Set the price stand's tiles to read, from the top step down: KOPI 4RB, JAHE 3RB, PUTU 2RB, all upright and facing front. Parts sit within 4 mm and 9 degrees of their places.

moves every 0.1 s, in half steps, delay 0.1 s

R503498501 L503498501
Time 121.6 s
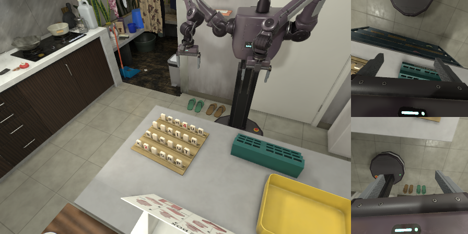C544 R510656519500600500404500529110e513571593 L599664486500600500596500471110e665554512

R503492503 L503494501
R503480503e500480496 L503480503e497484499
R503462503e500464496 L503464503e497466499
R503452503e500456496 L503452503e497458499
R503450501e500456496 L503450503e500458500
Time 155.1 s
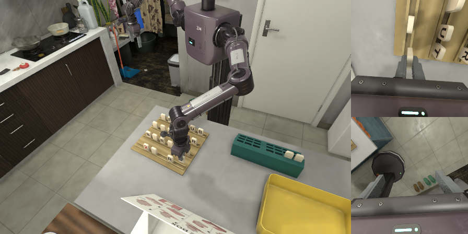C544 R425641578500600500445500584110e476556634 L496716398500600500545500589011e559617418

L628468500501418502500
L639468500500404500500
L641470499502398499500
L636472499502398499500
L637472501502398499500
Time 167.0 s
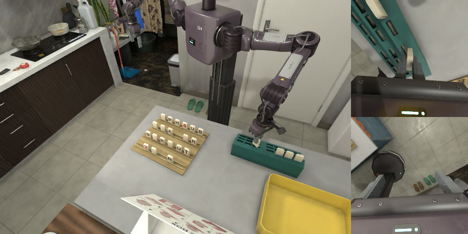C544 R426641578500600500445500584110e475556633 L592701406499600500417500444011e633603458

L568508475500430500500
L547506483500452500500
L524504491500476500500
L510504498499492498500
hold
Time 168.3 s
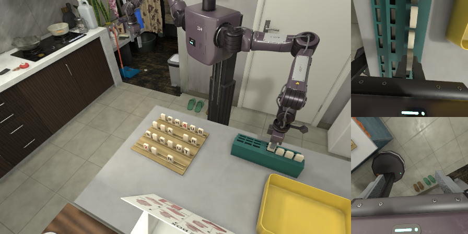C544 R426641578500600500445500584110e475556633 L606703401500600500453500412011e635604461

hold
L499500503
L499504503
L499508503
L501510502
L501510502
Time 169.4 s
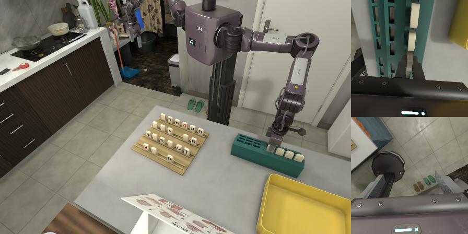C544 R426641578500600500445500584110e475556633 L606708401500600500453500412011e634605460

hold
hold
L499498503500500500517
hold
L501498502
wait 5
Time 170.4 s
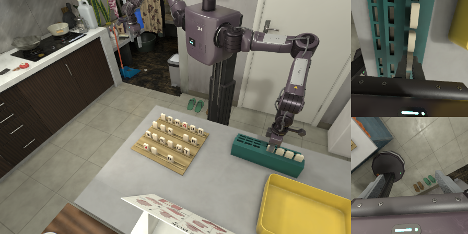C544 R426641578500600500445500584110e475556633 L606708401500600500453500412012e634605460

hold
hold
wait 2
L501486502
L501472502
L502468504
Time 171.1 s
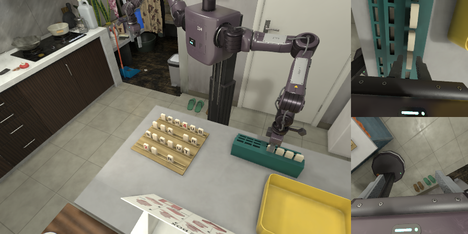C544 R426641578500600500445500584110e475556633 L605706401500600500453500412028e634605460

L498468505
L489472510500506500500e503480505
L473480519500516500500e502480504
L442488538500538500500
L415496555500562500500
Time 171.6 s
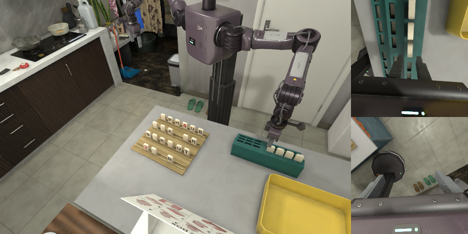C544 R426641578500600500445500584110e475556633 L601699404500600500444500417028e635601462

L396504566500582500500e492496482
L387510574500596500500e481502465
L385514575501602502500e473508451
L384518573501602502500
L384522573500602500500
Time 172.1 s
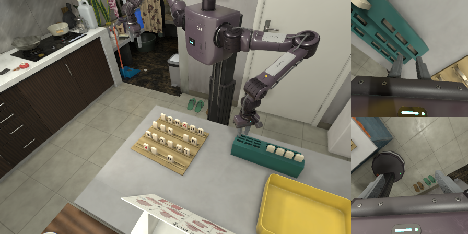C544 R425641578500600500445500584110e475556633 L574701420500600500403500478028e631600454

L384524573500602500500
L384524573501602502500
L384524573501600502500
L385524575500600500500
L385524575498602501500e348542429
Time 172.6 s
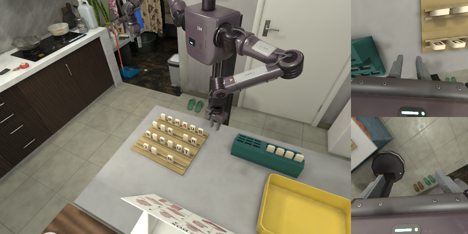C544 R425641578500600500445500584110e475556633 L539709442500600500434500575028e608608430

L386522573501602502500e340534450
L390520566501602502500e342528472
L404520564500598500500
L418516556499590503500
L440514541501570502500
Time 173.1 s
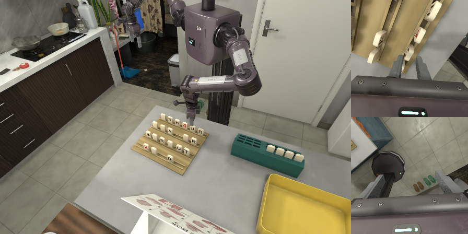C544 R425641578500600500445500584110e475556634 L509715460500600500524500597028e566618418

L462512527500548500500
L481510516500524500500
L492506506501508502500
L498502501
hold
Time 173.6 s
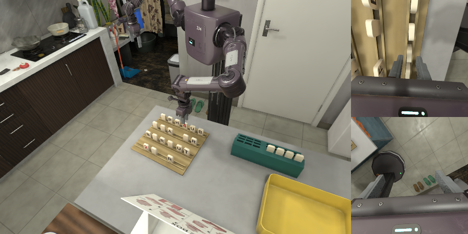C544 R425641578500600500445500584110e476556634 L501718466500600500553500585028e552621420

hold
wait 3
L504500498
hold
hold
hold
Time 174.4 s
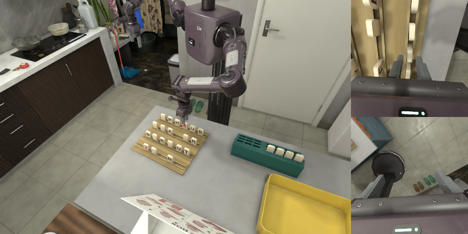C544 R425641578500600500445500584110e475556634 L501718465500600500553500585028e552621420

L503510501500498500500
L503522501
L503530501500498500500
L502530499500498500472
L502524499
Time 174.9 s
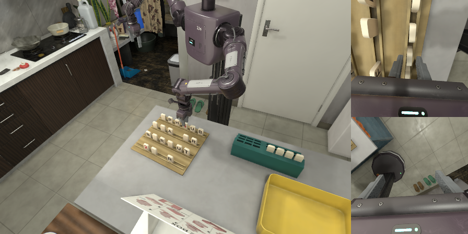C544 R425641578500600500445500584110e475556634 L501723465500600500551500586028e552623421

L503516501
hold
hold
hold
hold
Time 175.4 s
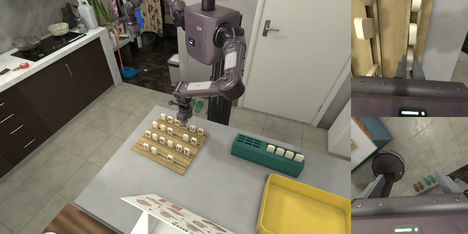C544 R425641578500600500445500584110e475556634 L501726465500600500551500586011e551625421

hold
L502482499
L502462499
L503450501
L504446500500498500500
L511444490500490500500
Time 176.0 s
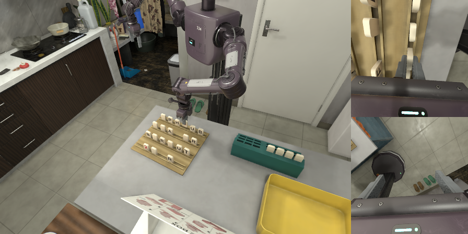C544 R425641578500600500445500584110e475556634 L501720465500600500551500586011e552622420

L525448477500478500500
L551456452500448500500
L575464432500420500500e613468492
L595472419500402500500
L606476414502394499500
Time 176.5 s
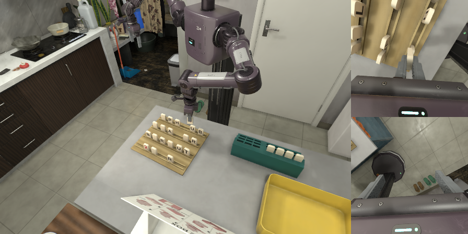C544 R425642578500600500445500584110e475556634 L511707456499600500515500599011e570614418

L613480415502392499500
L614484418499392498500
L614488423499392498500
L616490427500390500500
L620490431500390500500e593484582
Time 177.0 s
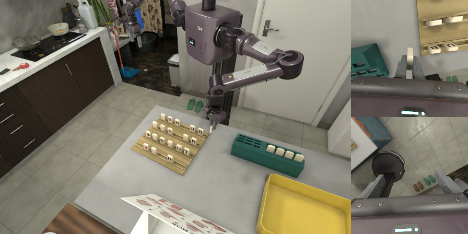C544 R426641578500600500445500584110e475556634 L541702433500600501423499564011e610607431

L622492435499392498500e577492581
L621496442499392498500e559496574
L619500447499392498500e545492565
L607502455500392500500e531498552
L589504463500396500500e523504540
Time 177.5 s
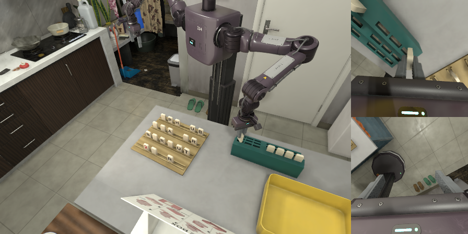C544 R426641578500600500445500584110e475556633 L571700417500600500403500475011e631604453

L569506477499414498500e515508528
L546506485499436498500e510506517
L527508492500464500500
L512504497500488500500
L505500502
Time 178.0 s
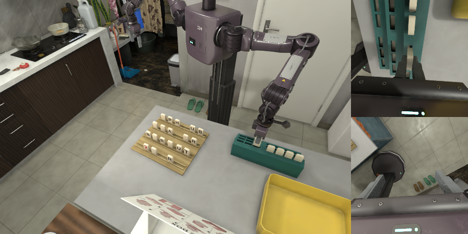C544 R426641578500600500445500584110e475556633 L591703408499600500452500412011e635605460

hold
hold
hold
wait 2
L499500503
hold
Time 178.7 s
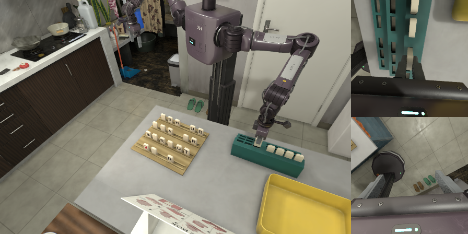C544 R426641578500600500445500584110e475556633 L591703408500600500452500412011e635605461

L499498503
hold
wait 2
L502502504
L502508504
L501510502
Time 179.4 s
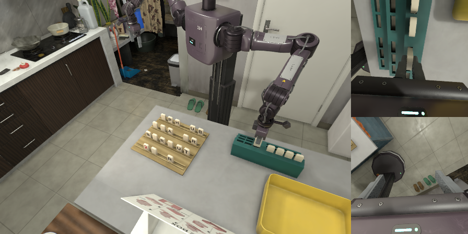C544 R426641578500600500445500584110e475556633 L591703409500600500452500412011e635605460

L500510500
L501510502
L502510504
L501508502
L501508502
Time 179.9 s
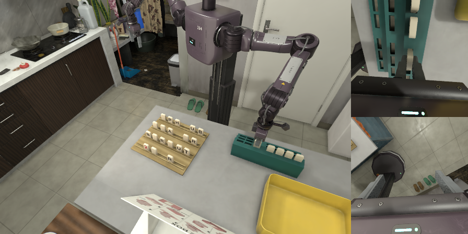C544 R425641578500600500445500584110e475556633 L591707409499600500452500412011e634605460

L501508502
hold
hold
hold
L501498502500500500517
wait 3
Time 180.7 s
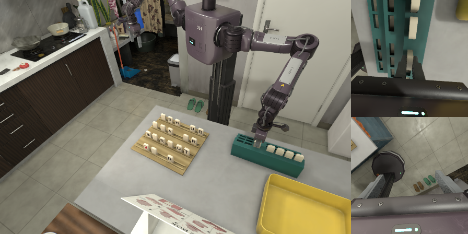C544 R426641578500600500445500584110e475556633 L591708409500600501452500412011e634605459

hold
hold
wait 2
L502482504
L502466504
L502462504
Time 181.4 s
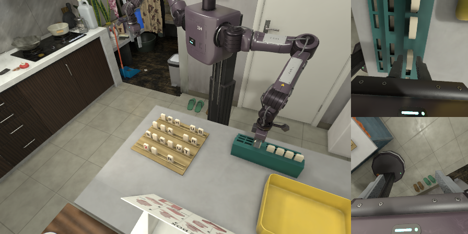C544 R426641578500600500445500584110e475556633 L591707409500600500452500412028e634605459

L495466503
L474474501500508500500e494484487
L451482499500524500500e482472466
L415492497500554500500e462478438
L385500498500582500500e450500422
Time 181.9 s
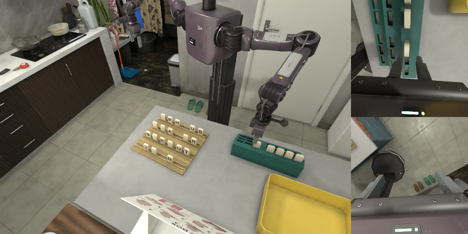C544 R426641578500600500445500584110e475556633 L586699408499600500445500416028e633601457

L367508498500598500500e437518412
L364514497498606501500
L365520499498608501500
L365522499500608500500
L365524499500610500500
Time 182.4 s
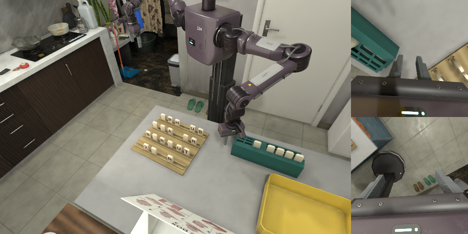C544 R425641578500600500445500584110e475556633 L550702407500600500400500493028e613605434

L362524498498610501500e380532441
L362526498498610501500e373522453
L361524496499610503500e368520466
L368526500500610500500
L372526500498610501500
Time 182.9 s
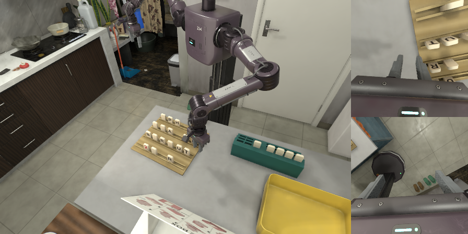C544 R425641578500600500445500584110e475556634 L516709406500600500436500577028e579613419

L387522499499608503500
L405520500499604503500
L429518500498588501500
L453514499498566501500
L475510498501538502500
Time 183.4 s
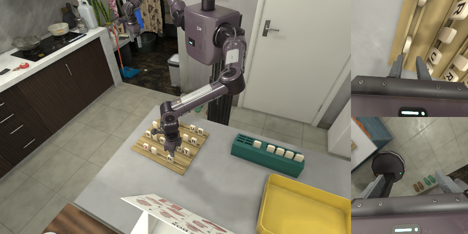C544 R425641578500600500445500584110e476556634 L483716405500600500537500593028e549617420

L491508500501514502500
L498504501
hold
L503498501
hold
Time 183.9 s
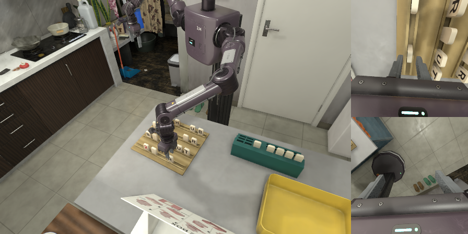C544 R425641578500600500445500584110e476556634 L479718405499600500553500585028e545618422

hold
hold
hold
L504498500
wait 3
L503510501
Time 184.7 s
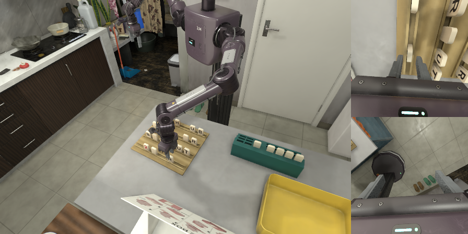C544 R425641578500600500445500584110e476556634 L479718405499600500552500585028e545618421

L503522501
L503530503
L502530504500500500472
L501524502
L501514502
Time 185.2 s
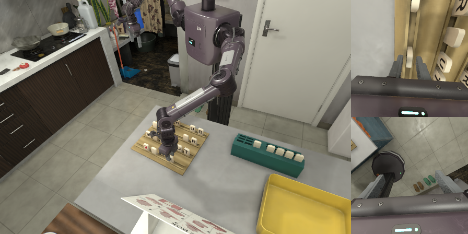C544 R425641578500600500445500584110e476556634 L479725405500600501552500585028e543621422

L503506501
hold
hold
hold
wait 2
L503474501
